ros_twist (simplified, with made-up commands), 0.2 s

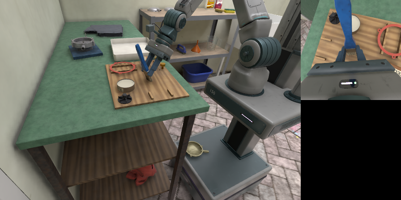R 476 -162 878, 56 13 -82, 22 -98 0, 31. Base. Camera 729 405 1195, -34 -72 -60, -91 41 3

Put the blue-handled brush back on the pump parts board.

twist: {linear: {x: -0.004, y: 0.029, z: 0.088}, angular: {x: -0.04, y: 0.25, z: 0.00}}
gripper: {position: 0.000}
cmd_vel: {linear: {x: 0.000, y: 0.000}, angular: {z: 0.00}}
